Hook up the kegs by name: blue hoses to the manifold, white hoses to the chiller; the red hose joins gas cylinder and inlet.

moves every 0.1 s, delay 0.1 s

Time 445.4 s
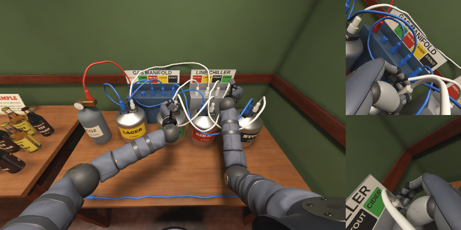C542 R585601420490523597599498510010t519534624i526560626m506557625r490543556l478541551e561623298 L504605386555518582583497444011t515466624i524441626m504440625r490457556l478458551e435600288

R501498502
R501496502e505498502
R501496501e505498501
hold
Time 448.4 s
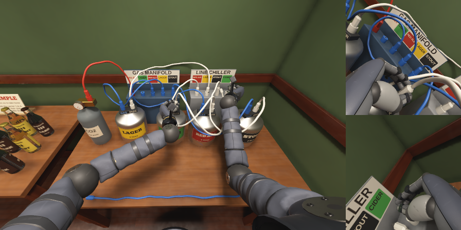C543 R585599419490525596599498511000t515544624i524552626m506552625r490541560l479541555e562622298 L504605385555518581583497444011t516466624i524441626m507440625r490457556l478458551e434600287

hold
L501501500500500500500
Rm499499500 L501501500
hold
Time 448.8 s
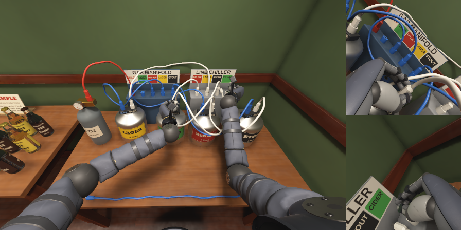C543 R585599419490525596599498511000t515544624i524552626m506552625r490541560l479541555e562622298 L504605385555518581583497444011t516466624i524441626m507440625r490457556l478458551e434600287

hold
L501502501498500500500
Rm500498499 L501504501497500499500
L502507501497500499500e502498502
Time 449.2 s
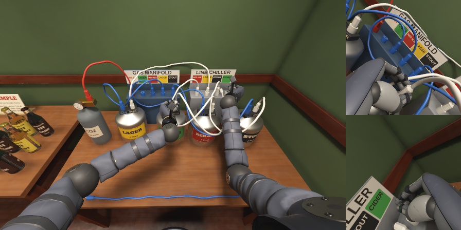C543 R585599419490525596599498511000t515544624i524552626m505552625r490541560l479541555e562622298 L504605385555519581583496444011t516466624i524441626m507440625r490457556l478458551e434600287

L503510501e501497502
L503513501e501497502
L504514501e501497502
Le502499501
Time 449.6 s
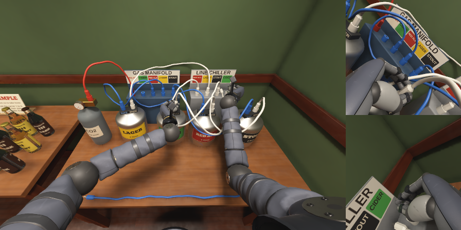C543 R585599420490525596599498511000t515544624i524552626m505552625r490541560l479541555e562622298 L504605386555519581583495445011t517466624i524440626m507440625r490457556l478458551e434599289

L504513501
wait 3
L503513501
L504516502
L504519502
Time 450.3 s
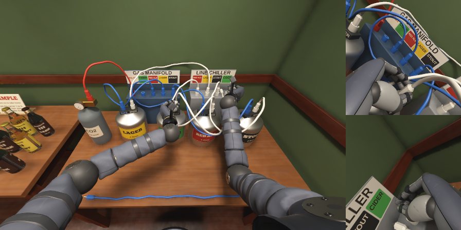C543 R585599420490525596599498511000t515544624i524552626m505552625r490541560l479541555e562622298 L504606386555519581583495445011t517466624i524440626m507440625r490457556l478458551e434598289

Rm501498499 L504520501
L505522502
L505522502
L505522502496501501500
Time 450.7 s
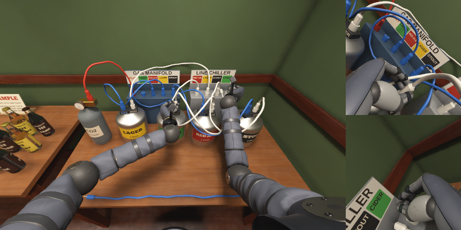C542 R586599420490525596599498511000t515544624i524552626m506552625r490541560l479541555e562622299 L504607386555518581583496445011t520465624i525440626m508440625r490457556l478458551e435599290

hold
hold
L505520503496500500500
hold
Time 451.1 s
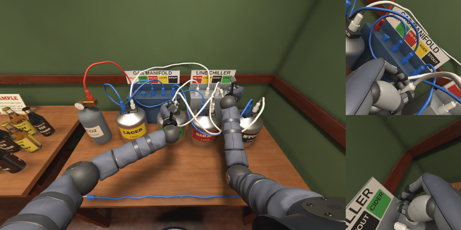C542 R586599420490525596599498511000t515544624i524552626m507552625r490541560l479541555e562622299 L504607387555519581583496445011t522465624i525439626m508440625r490457556l478458551e435599290

Rm499499499 L505519502
Rt501502499 L503510501
L500502501
L500500501e499504497
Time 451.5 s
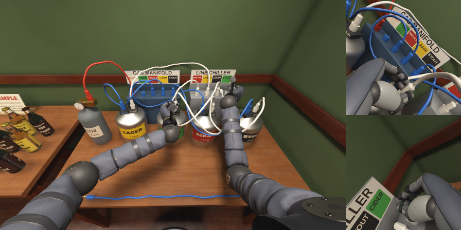C543 R585599420490525596599498511000t515544624i524552626m506552625r490541560l479541555e562622298 L504607386555520581583496445011t521465624i524439626m508440625r490457556l478458551e434599289

Le502507496
hold
hold
Rm500498500
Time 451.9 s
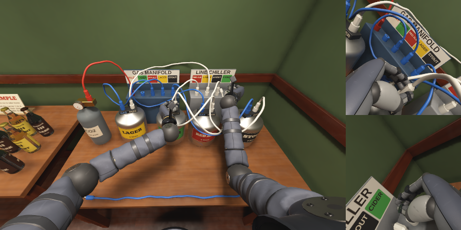C543 R585599419490525596599498511000t515544623i524552626m506552625r490541560l479541555e562622298 L504606385555521581583495445011t520465624i524439626m507440625r490457556l478458551e434600287

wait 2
L502502501
L503501501e501495503
L503503501e500493505
L503504501e500494504
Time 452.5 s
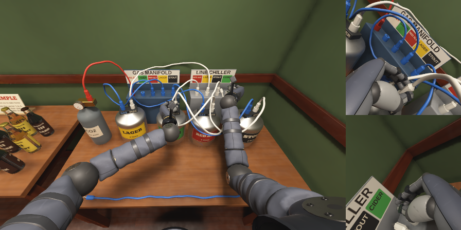C543 R585599419490525596599498511000t515543624i524552626m506551625r490541560l479541555e562622298 L504606385555521581583495445011t520465624i524439626m507440625r490457556l478458551e434599288

L503504501e501497502
hold
hold
L501503501t503453472
L500501500t501463481i496522490m498519490r500501502l500501501e500505497
